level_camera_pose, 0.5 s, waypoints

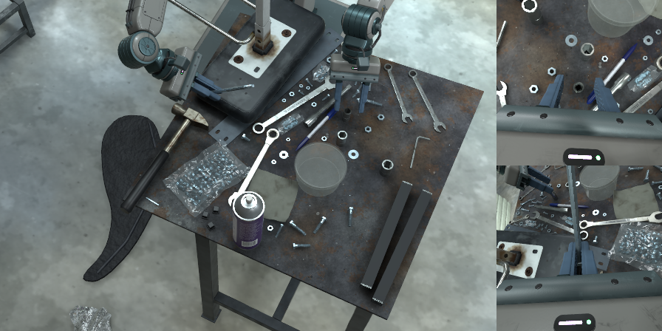R -42 1525 965, 77 62 -11, -31 22 -92, 6. L 274 1607 986, -4 84 -54, -100 0 8, 46. Camera 1671, 2 89 46, 100 -2 0
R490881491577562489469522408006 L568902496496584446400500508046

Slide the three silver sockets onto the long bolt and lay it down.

R489881491578562489469522408000 L569906497496584446400500508035
